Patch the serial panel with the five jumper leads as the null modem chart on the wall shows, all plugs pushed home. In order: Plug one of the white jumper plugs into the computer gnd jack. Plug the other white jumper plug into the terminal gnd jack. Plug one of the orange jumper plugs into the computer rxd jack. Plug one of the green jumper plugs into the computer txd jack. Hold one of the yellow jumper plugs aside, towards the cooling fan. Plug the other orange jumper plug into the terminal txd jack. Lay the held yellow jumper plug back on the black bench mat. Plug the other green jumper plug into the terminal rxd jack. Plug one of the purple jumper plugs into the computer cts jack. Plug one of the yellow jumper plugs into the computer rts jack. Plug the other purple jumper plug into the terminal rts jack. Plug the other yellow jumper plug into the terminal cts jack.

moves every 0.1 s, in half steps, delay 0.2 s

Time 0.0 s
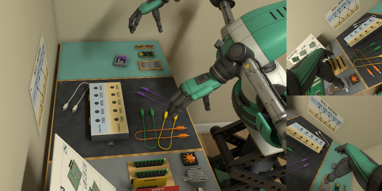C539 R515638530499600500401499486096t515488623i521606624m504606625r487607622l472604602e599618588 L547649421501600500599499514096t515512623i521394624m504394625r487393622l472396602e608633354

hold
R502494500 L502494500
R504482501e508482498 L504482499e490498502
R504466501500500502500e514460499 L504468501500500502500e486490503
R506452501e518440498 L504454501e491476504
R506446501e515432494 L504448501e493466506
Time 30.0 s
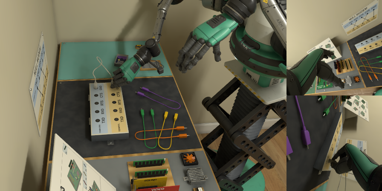C539 R483691507424563515482501402000t513540622i515559626m507545563r490543556l478542550e546621596 L548608423500600500593500537096t515512623i521394624m504394625r487393622l472396602e617606379

hold
R498518511
R499520513
hold
R499522513
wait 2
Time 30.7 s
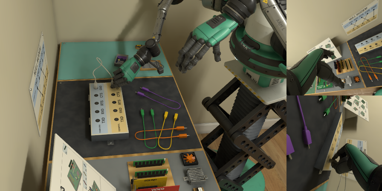C539 R483691508424563514482500402000t512541622i515561626m507545563r490543556l478542550e546621596 L548608423500600500593500537096t515512623i521394624m504394625r487393622l472396602e617606379

hold
R498512509t504518492i505475490
R499506506t500499500i500499500
R499502504i500501500
R500498502t500498500i500501500
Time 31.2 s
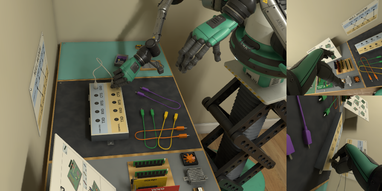C539 R483691508425564515481501402000t512540622i515562627m507545563r490543556l478542550e546621596 L547608423500600500593500537096t515512623i521394624m504394625r487393622l472396602e617606379

R500496498t500498500i500500499
R503492497t500497500i500501499
R515484494t501491501i500505498m500499504r500498503l501498502
R533474490501500498500t502491502i500504499r500499503l501498505
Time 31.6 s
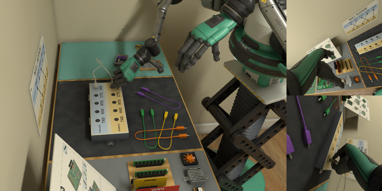C539 R483691508425564516481502402001t512538622i515565626m507545563r490543556l478542550e546621596 L547608423501600500593500537096t515512623i521394624m504394625r487393622l472396602e617606379

R552466475500498492500t503492502i500502499m499499508r500498506l500499504
R566462459500496482500i500499500m499499507l500499506
R567472447499494463500t501498501
R559486439500492447500r500500502l501499504e468464462
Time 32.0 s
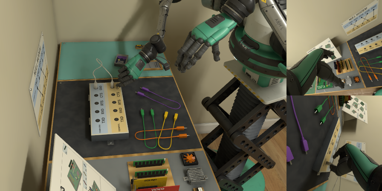C539 R493685503429569515482503402011t514529624i515568625m506543570r490541562l478540555e546618597 L547608423500600500593500537096t515512623i521394624m504394625r487393622l472396602e617606379

R552496434498492439500t501499500m500501502r500500502e461460448
R548498433497492437500i500499500r500500502e462466443
R548502435499492434500r500500502
R546500434497492435500i500499500
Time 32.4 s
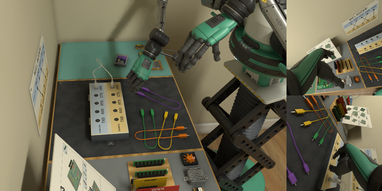C539 R505684490460591511491508401012t515528624i515567625m506543573r490541564l479539559e539612587 L547608423501600500593499537096t515512623i521394624m504394625r487393622l472396602e617606379

R548504433496492433500m500500501r500499501
R548506433496492433500
R547506431497490435500
R550508433497490435500
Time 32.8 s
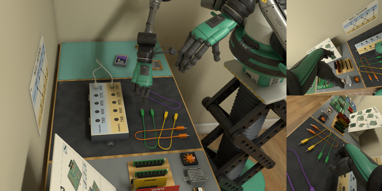C539 R517685476504600508501508400013t515527624i515567625m506543574r490540566l479539559e532613574 L547608423500600500593500537096t515512623i521394624m504394625r487393622l472396602e617606379

R552508432497492435500
R552512434495492437500
R558524441497494445500e503560425
R563538452498494457500e508554438
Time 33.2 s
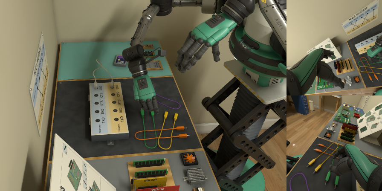C539 R529686462547588508511504401012t515527624i515567625m506543574r490540566l479539559e530625558 L547608423500600500593500537096t515512623i521394624m504394625r487393622l472396602e617606379

R557542470498496476500e510542465
R544538487e508528490
R524520498
R511508502500502500500
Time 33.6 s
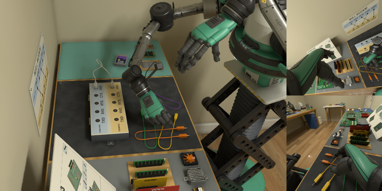C539 R540694456563577510515500401012t515527624i515567625m506543574r490540566l479539559e532634549 L547608423501600500593500537096t515512623i521394624m504394625r487393622l472396602e617606379

hold
hold
R516508498
R531516499
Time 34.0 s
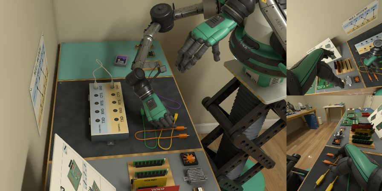C539 R542695456564577509514500401012t515527624i515567625m506543574r490540566l479539559e532634549 L547608423501600500593500537096t515512623i521394624m504394625r487393622l472396602e617606379

R533524500500498500500
R521524501
R512522499
R504518499
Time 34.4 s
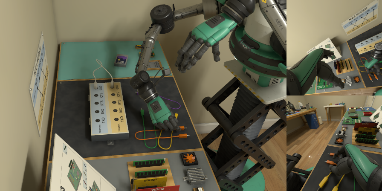C539 R547699456564577510515500401012t515527624i515567625m506543574r490540566l479539559e532636550 L547608423500600500593500537096t515512623i521394624m504394625r487393622l472396602e617606379

R500510500
hold
Rt499503499i500497499
Rt500508498i501491498m500500497r500501498l500501498
Rt501514497i502485496r500500497l501500497
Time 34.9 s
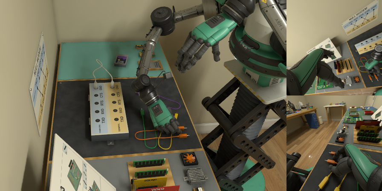C539 R547701455564577510515500401012t516527624i515567625m506543574r490540566l479539559e533638549 L547608423500600500593500537096t515512623i521394624m504394625r487393622l472396602e617606379

Rt501522493i503478492m500500497
Rt502525490i504477489m500500497r500500497l501501497
Rt501516494i503485494m500500497r500500497l501501497
R500496500t500509497i501491497m500500497
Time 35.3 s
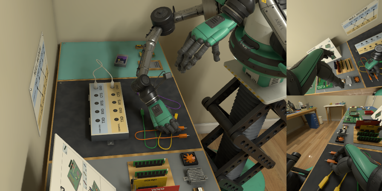C539 R547702456564577510515500401000t516536622i516557623m506543571r490540563l479539557e533638549 L547608423501600500593500537096t515512623i521394624m504394625r487393622l472396602e617606379

R496478501t501507498i501492498m500500497r500500497l500500498
R488458503500500502500m500500497l500500498e492474510
R465442506499500513500t501509498i502490497m500500497r500501497e487456515
R439438512499502523500e486444520
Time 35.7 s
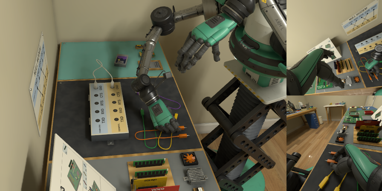C539 R547699456563577510515500401000t516536623i516558624m506543567r490540560l479540554e532636550 L547608423501600500593500537096t515512623i521394624m504394625r487393622l472396602e617606379

R421444515497502540500t501512496i502488496m500501497l500501499e486438526
R413458517497502554500t501511497i501490497r500501498e489434529
R413468517496502563500t501514495i501487495l500501499
R413470517497504564500t501510497i501490496m500501499r499501499l500501499
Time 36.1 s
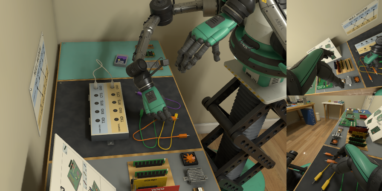C539 R534688458546588508513502401000t516536623i517558624m506544564r490541557l479540552e529624555 L547608423501600500593500537096t515512623i521394624m504394625r487393622l472396602e617606379

R417472516497504566500t501513495i502486494r499502499
R417474516497504566500t501510496i502490496
R415476516497504566500t501514495i502487495e505446519
R416478518497504564500t502517494i503484494e506450517
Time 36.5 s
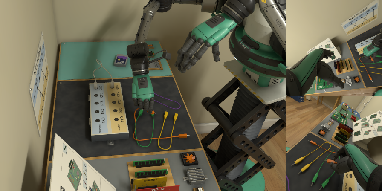C539 R514682461502600505509504400001t516536623i516557624m506545563r490543556l478542551e529612561 L547608423501600500593500537096t515512623i521394624m504394625r487393622l472396602e617606379

R415478516497502564500t503520492i504481492e506466515 L500500500
R415480516497502566500t503523491i504478490
R415482514497502566500t504525489i503475487
R413486515497502564500t505525489i499474486
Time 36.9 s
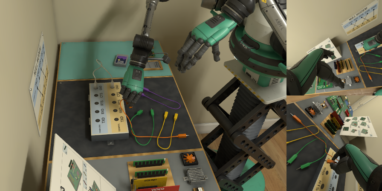C539 R495678464458591503504505400000t515537623i521557625m506545563r490543556l478542551e530605564 L547608423501600500593500537096t515512623i521394624m504394625r487393622l472396602e617606379

R415508514496502552500t508527488i503472486
R421530513497502540500i505473486
R447548511499502523500
R475550506
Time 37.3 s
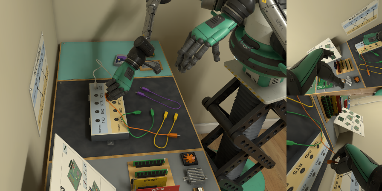C539 R477676467426568502500503400000t513537623i516557624m506545562r490543556l478542551e530613566 L547608423500600500593500537096t515512623i521394624m504394625r487393622l472396602e617606379

R494532501t504529487i505472486
R500512500t503522491i504479491
Rt501514495i502486495m500500499l500501499
Rt502512496i502487495
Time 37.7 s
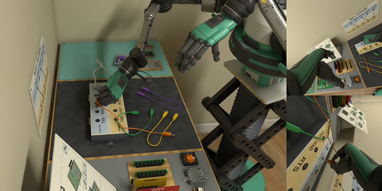C539 R471684468422562502499503400000t515537623i517557624m506545562r490543556l478542551e530619565 L547608423501600500593500537096t515512623i521394624m504394625r487393622l472396602e617606379

Rt502513496
Rm500500501 L498502500
L490516502498504500500e506496499
L480532503496508501500e513498495
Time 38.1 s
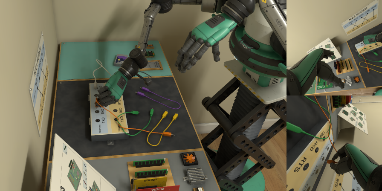C539 R471684468422562503499503400001t514536624i517557625m507545562r490543556l478543550e530619565 L547608423501600500593500537096t515512623i521394624m504394625r487393622l472396602e617606379

L470548503491522504500e513512495
L462556505484536510500e519524491
L461564507480550513500e520540491
L463562507477556514500e519544493
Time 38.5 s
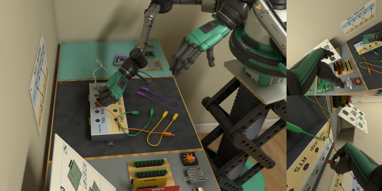C539 R471684468422562503499503400000t514536624i517558625m507545563r490543556l478543550e530619565 L542615424499600495596503526096t515512623i521394624m504394625r487393622l472396602e620608378

L465560506475558514500e525540492
L466558506475558514500
L466560506477558514500
L464560504477558514500
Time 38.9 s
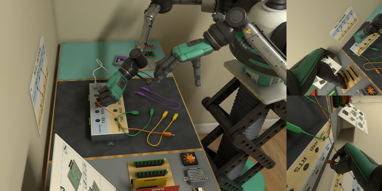C539 R471684468422562503499503400000t514536624i517558625m507545563r490543556l478543550e530619565 L534628425485597482598512487096t515512623i521394624m504394625r487393622l472396602e624615376

L464560503475558514500
L466560504475558514500
L466562504477558514500
L466562502477558514500
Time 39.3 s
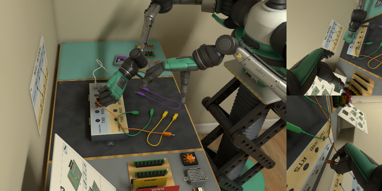C539 R471684468422562503499503400000t514536624i517558625m507545563r490543556l478543550e530619565 L526640425468591475583515446096t515512623i521394624m504394625r487393622l472396602e627621376

L464560503475558514500
L464560503475558514500
L462562503477554514500
L461564501480548513500
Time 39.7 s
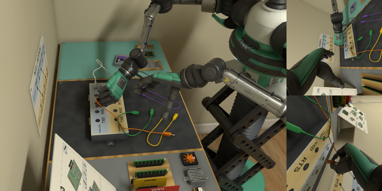C539 R471684468422562503499503400000t514536624i517558625m507545563r490543556l478543550e530619565 L518652426450583477553509416096t515512623i521394624m504394625r487393622l472396602e626626377

L466558502485534508500e472518513
L472546503493518504500
L484526502497506503500
hold
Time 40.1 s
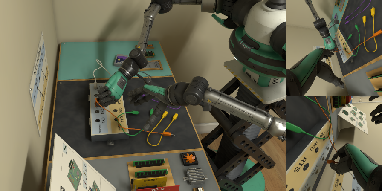C539 R471684468422562503499503400000t514536624i517558625m507545563r490543556l478543550e530619565 L510664427439578484526501403096t515512623i521394624m504394625r487393622l472396602e620630380

hold
hold
hold
hold
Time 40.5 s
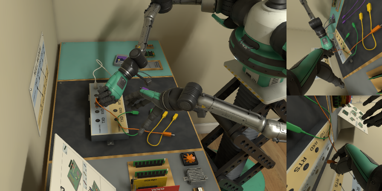C539 R471684468422562503499503400000t514536624i517558625m507545563r490543556l478543550e530619565 L509666427438577484525500403096t515512623i521394624m504394625r487393622l472396602e620631380

R500500498492506500500
R500500498486510501500
R500500498482514502500e506528507
R500498498482514502500
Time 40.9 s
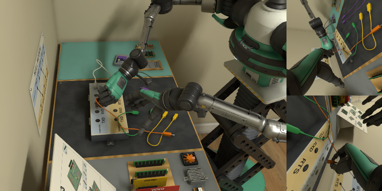C539 R471684468422562502496498400000t514536624i517558625m507545563r490543556l478543550e531622566 L509666427438577484525500403096t515512623i521394624m504394625r487393622l472396602e620631380

R501500496482514500500
R501506498484512500500
R500506498488508501500
R498506500
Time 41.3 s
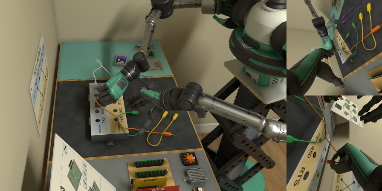C539 R471684467422562502486486402000t514536624i517558625m507545563r490543556l478543550e532628567 L509666427438577484525500403096t515512623i521394624m504394625r487393622l472396602e620631380

R500508500
R502508500
R502508500
R500508500
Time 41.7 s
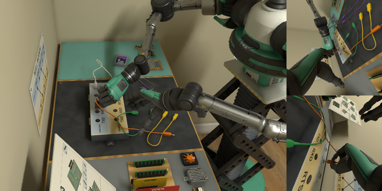C539 R471686467422562502485484403000t514536624i517558625m507545563r490543556l478543550e533630566 L509666427438577484525500403096t515512623i521394624m504394625r487393622l472396602e620631380

Rt503515495i502485495l501499501
Rt503518494i502482493
Rt504521492i503479491 L498500500
Rt505524490i504475489
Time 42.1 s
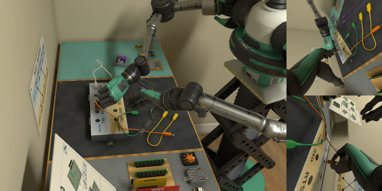C539 R471686467421562502485483403000t513537623i516558625m507545563r490543556l478542551e533630566 L509666427438577484525500403096t515512623i521394624m504394625r487393622l472396602e620631380

Rt506528487i506471486
R500498502t506529486i506470484
R500494502
R498488500t506530486
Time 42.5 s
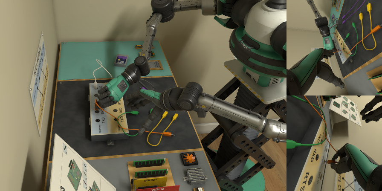C539 R471686467421562502485483403000t513537623i516557625m507545563r490543556l478542551e533630566 L509666427438577484525500403096t515512623i521394624m504394625r487393622l472396602e620631380

R498486500t505523491i504476490
R500490500t504515495i502484494m500500499r500500499l500501499
Rt504514496i502486495
Ri502485494
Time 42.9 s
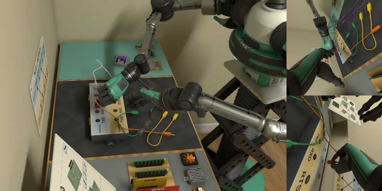C539 R471684467422562502485484402000t512537624i516557625m507545562r490543556l478542551e532629567 L509666427438577484525500403096t515512623i521394624m504394625r487393622l472396602e620631380

Rl500500501
Rt504518494i503482493m500500501r500500501
R502500500t504520492i503481492
R501502498i504480492
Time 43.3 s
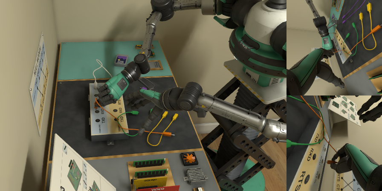C539 R471684467422562502485484402000t513536624i516557625m507545562r490543556l478542551e532629567 L509666427438577484525500403096t515512623i521394624m504394625r487393622l472396602e620631380

R501504498
hold
R500502500
Ri493486493
hold
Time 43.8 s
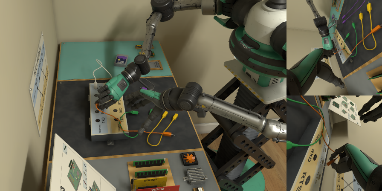C539 R471685467422562502485484402000t508541622i527552625m507545563r490543556l478542551e532630566 L509666427438577484525500403096t515512623i521394624m504394625r487393622l472396602e620631380

hold
Rt511514496i497483492
hold
hold
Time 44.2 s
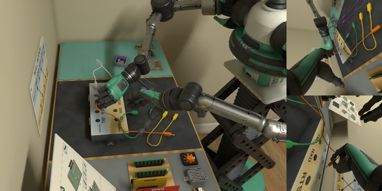C539 R471685467422562502485484402000t506541621i521556625m507545563r490543556l478542551e532630566 L509666427438577484525500403096t515512623i521394624m504394625r487393622l472396602e620631380

Rt512518494
hold
R503502487t510520493
R505506470
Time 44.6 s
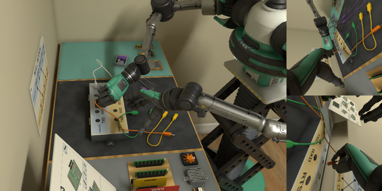C539 R471685467422562502485484402000t506538623i517555625m507545563r490543556l478542551e532630566 L509666427438577484525500403096t515512623i521394624m504394625r487393622l472396602e620631380

R507510470
R505512485t509520493
R501508498t511519493i503481492
hold
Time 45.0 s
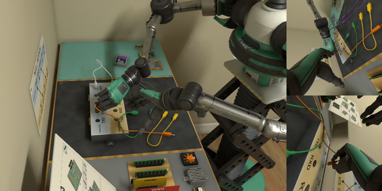C539 R472687462422562502485484402000t506538623i517555625m507545563r490543556l478542551e532631562 L509666427438577484525500403096t515512623i521394624m504394625r487393622l472396602e620631380

hold
hold
R496498507
R491494514
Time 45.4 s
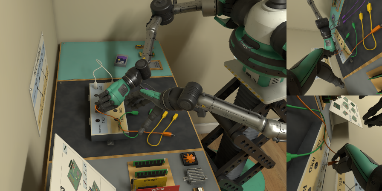C539 R472687462422562502485484402000t505538623i517555625m507545563r490543556l478542551e532632562 L509666427438577484525500403096t515512623i521394624m504394625r487393622l472396602e620631380

Rt511521493i503479491
R497496505t511519494i503481492
hold
hold
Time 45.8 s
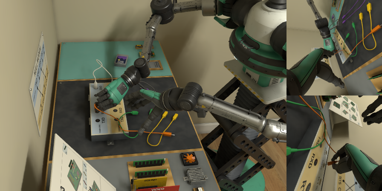C539 R471687464422562502485484402000t506538623i518555625m507545563r490543556l478542551e532631564 L509666427438577484525500403096t515512623i521394624m504394625r487393622l472396602e620631380

hold
R500498500
hold
hold
